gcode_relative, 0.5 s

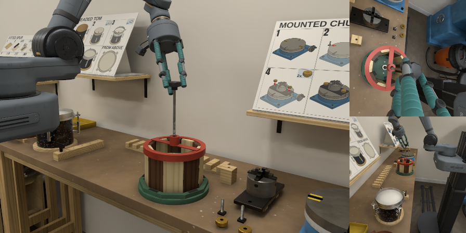R 447 -186 312, -33 -47 -82, -47 -67 57, 45. Base. Camera -251 -704 414, 79 58 -22, 59 -81 1

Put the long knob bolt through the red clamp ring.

G91 G1 X-0.3 Y-1.1 Z-10.6 A0.0 B0.0 C0.0 S35.9
